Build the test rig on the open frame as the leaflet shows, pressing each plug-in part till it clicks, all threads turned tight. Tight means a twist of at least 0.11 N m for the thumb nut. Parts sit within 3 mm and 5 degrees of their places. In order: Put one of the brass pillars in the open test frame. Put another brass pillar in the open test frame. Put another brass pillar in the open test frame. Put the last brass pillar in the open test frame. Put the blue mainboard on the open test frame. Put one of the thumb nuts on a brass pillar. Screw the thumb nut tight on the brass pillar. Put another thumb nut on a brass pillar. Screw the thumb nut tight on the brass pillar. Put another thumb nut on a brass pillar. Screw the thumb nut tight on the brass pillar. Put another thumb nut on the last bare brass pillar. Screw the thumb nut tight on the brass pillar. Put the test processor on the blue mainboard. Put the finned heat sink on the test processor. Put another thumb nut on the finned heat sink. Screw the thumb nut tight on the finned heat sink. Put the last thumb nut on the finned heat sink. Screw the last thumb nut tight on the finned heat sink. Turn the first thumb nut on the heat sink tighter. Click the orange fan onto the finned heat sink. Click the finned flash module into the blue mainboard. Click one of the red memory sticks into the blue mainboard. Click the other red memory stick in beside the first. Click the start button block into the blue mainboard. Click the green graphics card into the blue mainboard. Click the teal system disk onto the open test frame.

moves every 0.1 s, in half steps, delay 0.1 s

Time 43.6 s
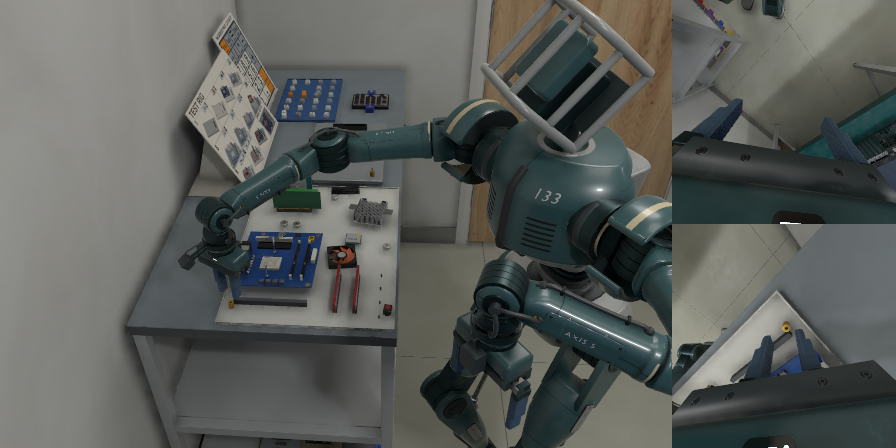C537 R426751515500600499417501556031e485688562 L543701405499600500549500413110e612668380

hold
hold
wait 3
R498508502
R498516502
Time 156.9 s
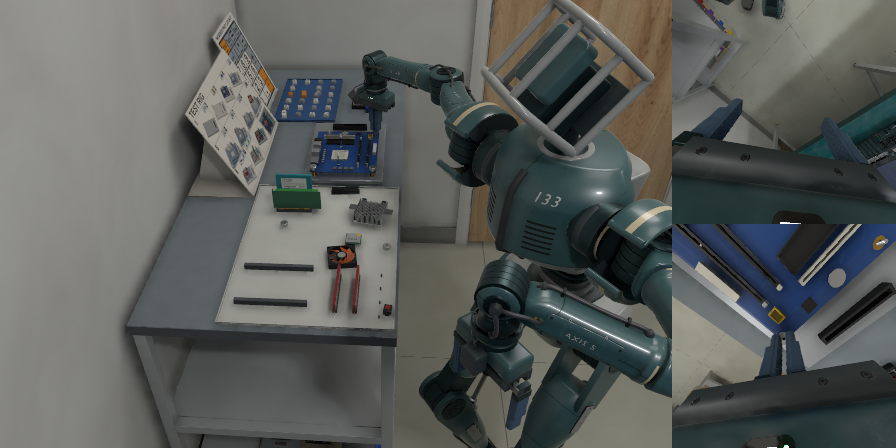C537 R515753694499600500429500570007e559688633 L543701405499600500549500413110e612669381

R500508500500626500500e502504500
R500508500500626500500
R500508500500626500500
R500508500500626500500
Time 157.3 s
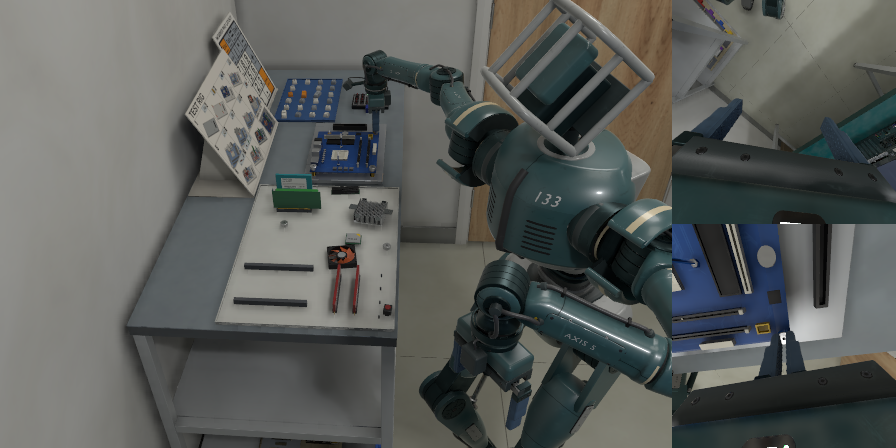C537 R515753694499600499510501599007e559688633 L543701405499600500549500413110e612669380

R500508500500626500500
R500508500498624500500
R500508500498624500500e498506500
R500508500500626498500e500508498
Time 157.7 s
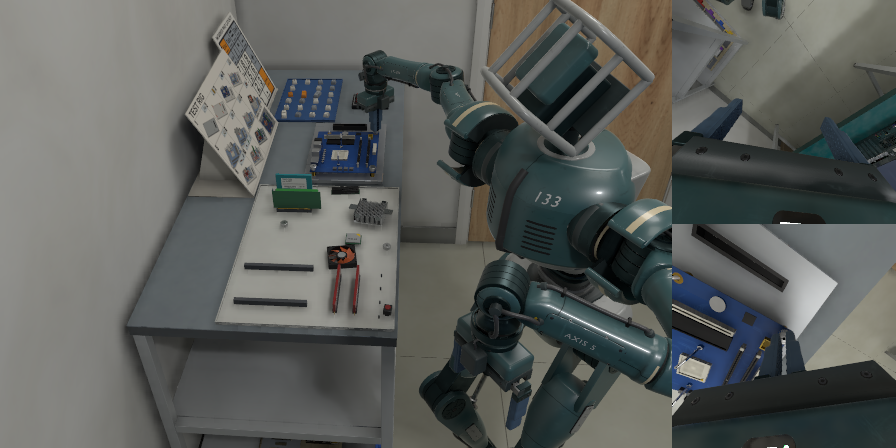C537 R515753694499600499584502554007e559687634 L543701405499600500549500413110e612669381

R500508500500626498500
R500508500500626500500
R500508500500624500500
R500508500500624500500
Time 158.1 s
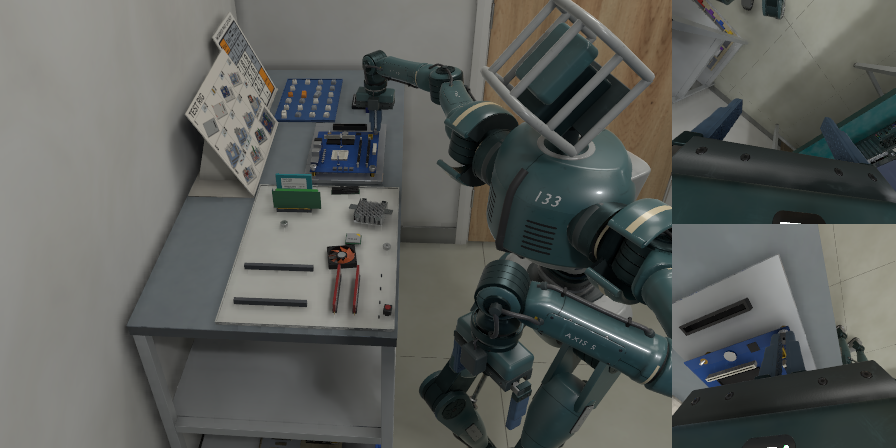C537 R515753694499600499595501468007e559688634 L543701405499600500549500413110e612669380

R500508500500626500500e500504502
R500508500500626500500e498506502
R500508500498626500500e496502500
R500508500500626500500e500500500
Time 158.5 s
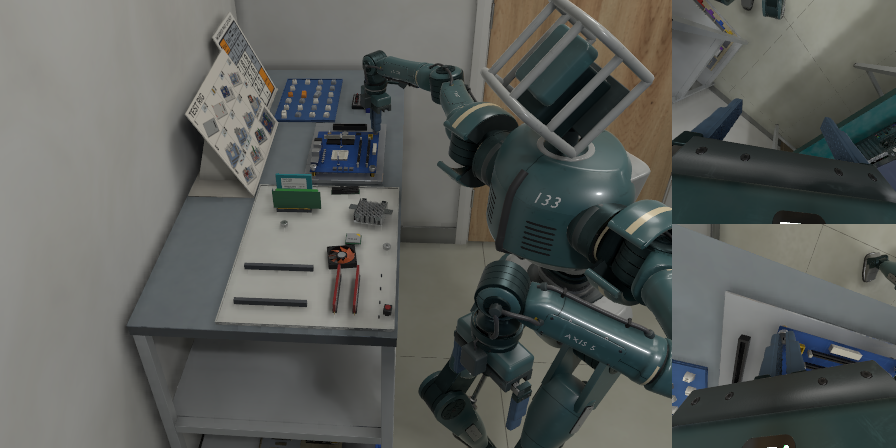C537 R515753693499600499534500406007e559687634 L543701405499600500549500413110e612669381

R500508500500616500500e500506502
R500508500500574500500
R500508500500530500500
hold
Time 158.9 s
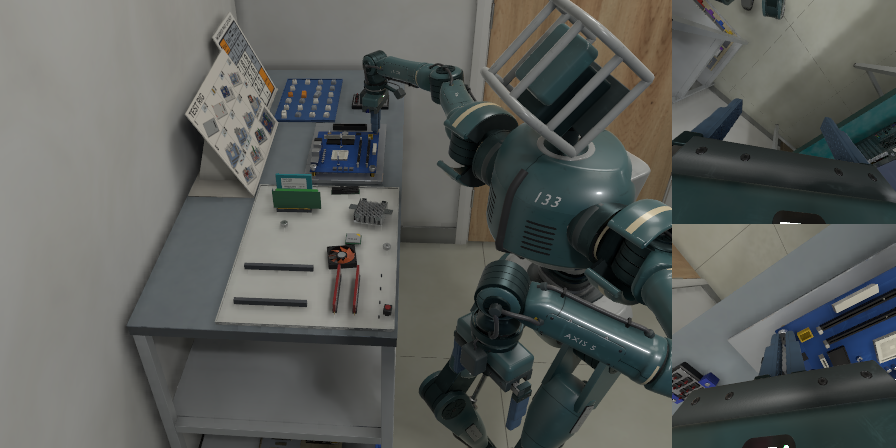C537 R515753693499600499463499407007e559687634 L543701405499600500549500413110e612669381

hold
R500502500498502500500
R500496500498494500500
R500496500500452500500
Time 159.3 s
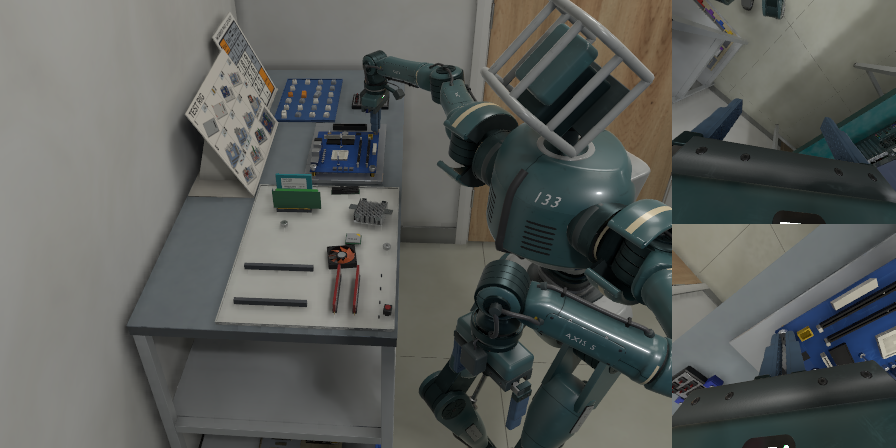C537 R515753693499600499458499409007e559687634 L543701405499600500549500413110e612669381

R500496500500406500500
R500498500500384500500
R500500500500378500500
R500500500500376500500e500508500
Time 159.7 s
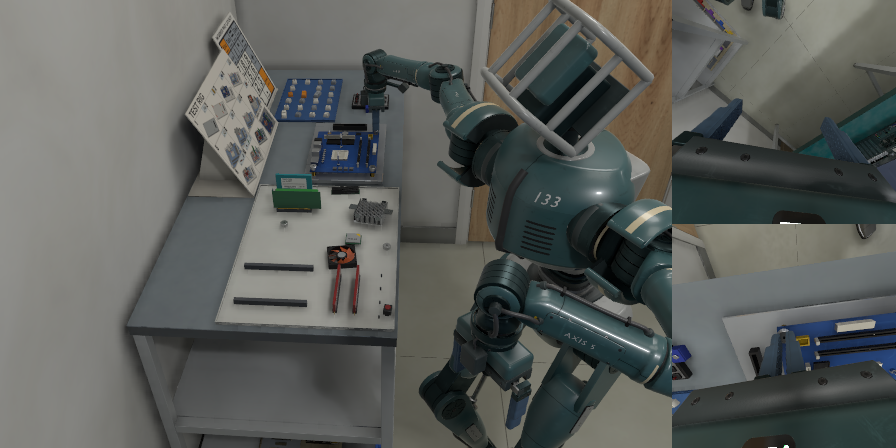C537 R515752694499600499512499401007e559686634 L543701405499600500549500413110e612669381

R500500502500376500500
R500502500500378500500
R500502500500378500500
R500500500500376500500
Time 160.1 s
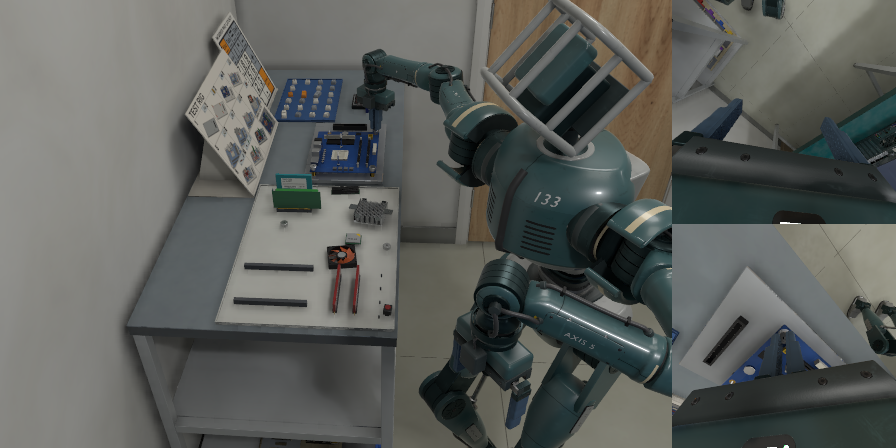C537 R515752694499600499585500448007e559687634 L543701405499600500549500413110e612669381

R500500500500376502500
R500500500500378502500e504504500
R500500500500378500500
R500500500500376500500
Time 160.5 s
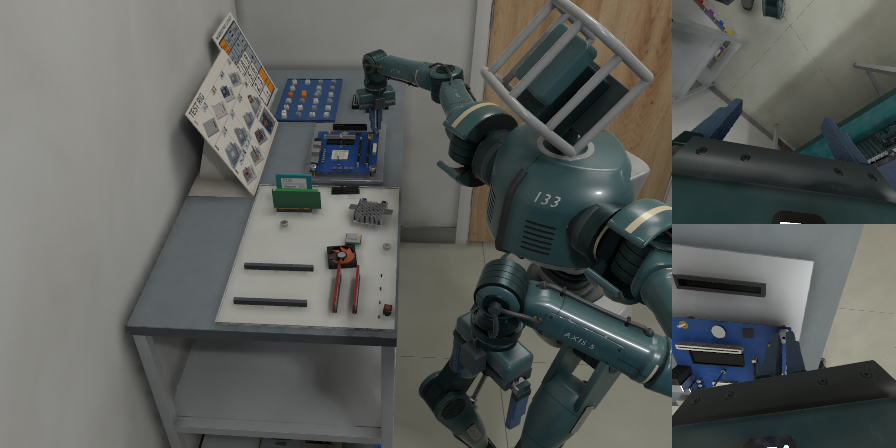C537 R515752694499600499597501524007e559687634 L543701405499600500549500413110e612669381

R500500500500376500500
R500500500500378500500e500506500
R500500500500378500500
R500500500500376500500
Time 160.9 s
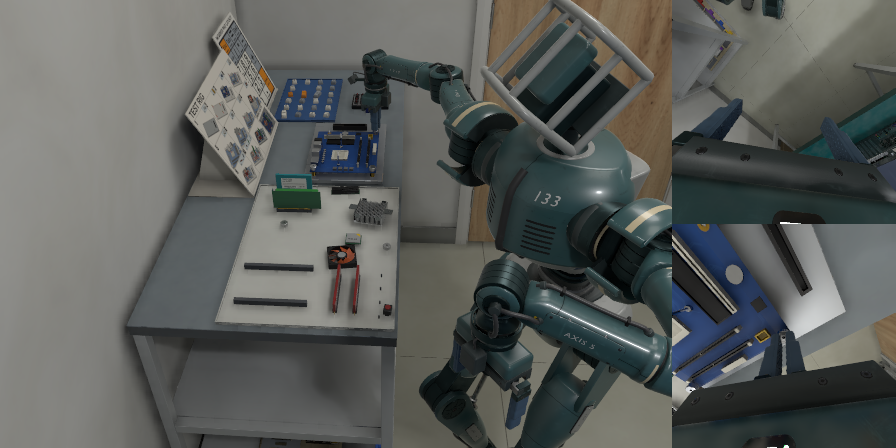C537 R515752694499600499531501595007e559687634 L543701405499600500549500413110e612669380

R500500500500378500500
R500500500500378500500
R500500500500378500500e502504500
R500500500498376500500
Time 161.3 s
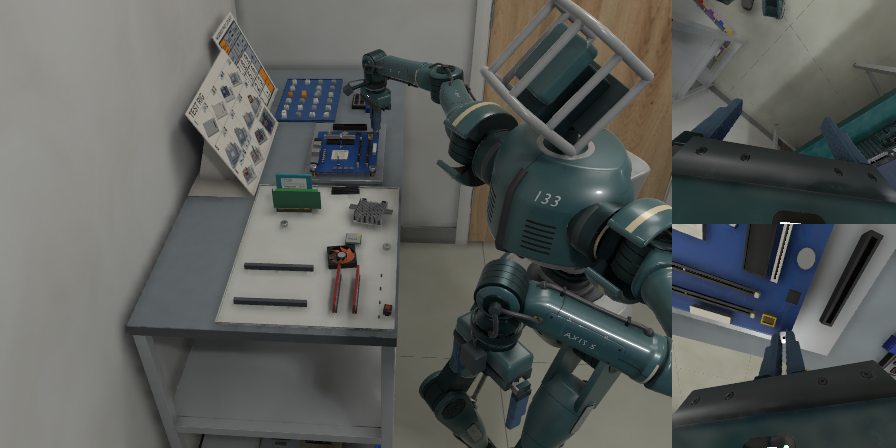C537 R515752694499600499445500584007e559687634 L543701405499600500549500413110e612669380

R500500500498376500500
R500500500500376500500
R500502500500386500500e502506498
R500506500500428500500
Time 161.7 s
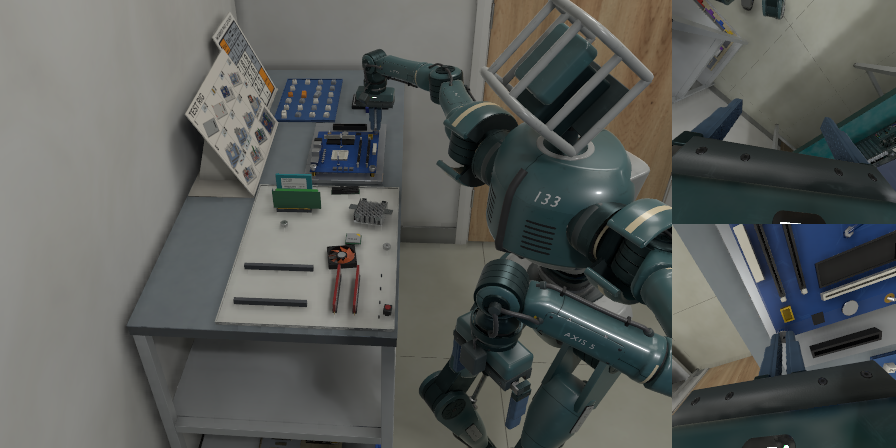C537 R515752694499600499400499509007e559687634 L543701405499600500549500413110e612669381

R500512500500480500500
R500508500500546500500
R500508500500596500500
R500508500500620500500
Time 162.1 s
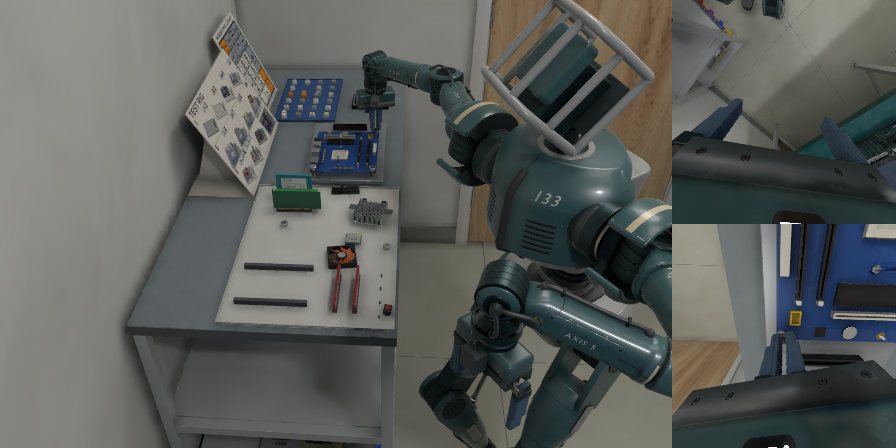C537 R515753694499600499400499491007e559688633 L543701405499600500549500413110e612668380

R500508500500624500500
R500508500498626500500e500508498
R500508500498624500500e500508498
R500508500500626500500e502506500
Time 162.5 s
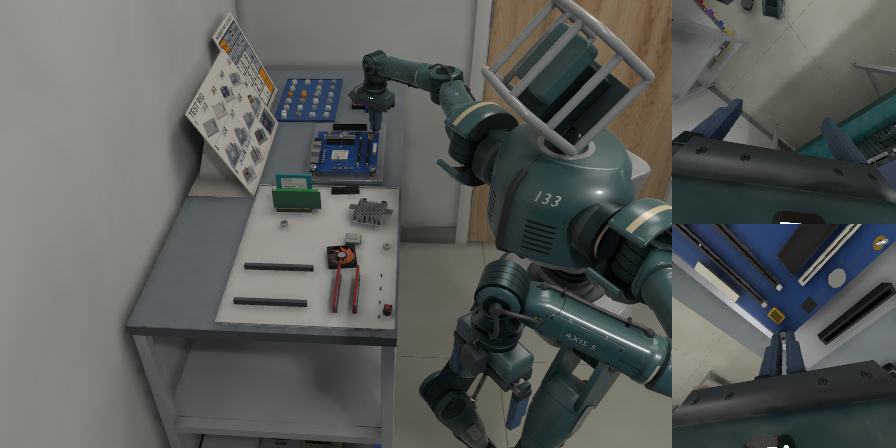C537 R515753694499600499429500570007e558688633 L543701405499600500549500413110e612669380

R500508500500626500500
R500508500500624500500
R500508500500624500500
R500508500500626500500
